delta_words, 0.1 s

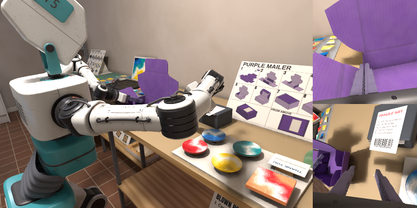R 117 375 843, -25 74 63, 52 65 -56, 60. L -130 404 1151, 71 44 55, 62 0 -79, 2. Base. Camera 460, -3 35 94, 100 8 0

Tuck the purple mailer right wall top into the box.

R right 8 down 2 away 36 tipaway 2 tipleft 2 L left 1 down 4 tipaway 1 tipright 1 close 2 B500500500
